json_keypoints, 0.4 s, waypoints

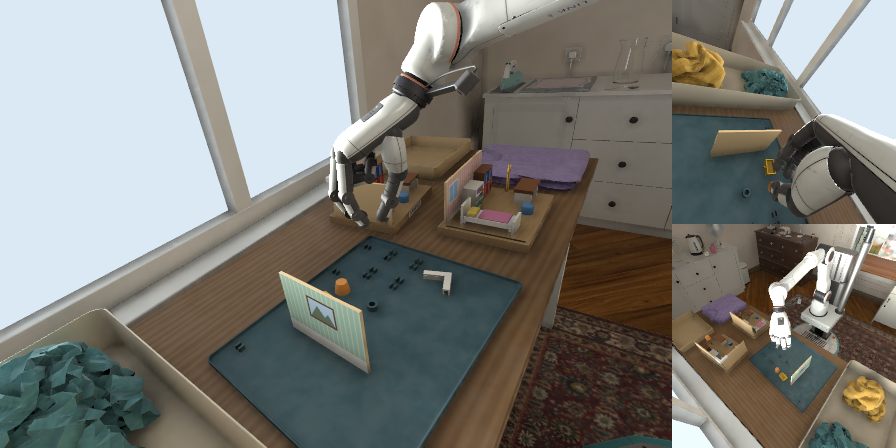R 654 93 208, -1 5 -100, 72 69 3, 13, tips 22 50 175, 33 84 178, 9 84 177, -14 57 91, -30 56 82. Base. Camera 337 532 486, 60 -65 -47, -78 -61 -14
{"arm": {"points": [655.2, 86.7, 327.9, 642.1, 81.4, 207.6, 666.1, 104.3, 208.5], "thumb": [21.8, 49.6, 175.4], "index": [33.3, 84.2, 177.6], "middle": [8.7, 83.8, 177.0], "ring": [-13.8, 56.8, 90.6], "little": [-30.1, 55.9, 81.8]}, "base": [0.0, 0.0, 0.000]}

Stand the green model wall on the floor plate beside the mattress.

{"arm": {"points": [667.2, 167.0, 313.8, 660.9, 155.4, 193.1, 673.4, 191.0, 194.9], "thumb": [21.6, 46.5, 176.2], "index": [33.3, 85.6, 177.8], "middle": [8.7, 85.8, 177.7], "ring": [-14.1, 56.9, 93.8], "little": [-30.4, 55.2, 84.7]}}
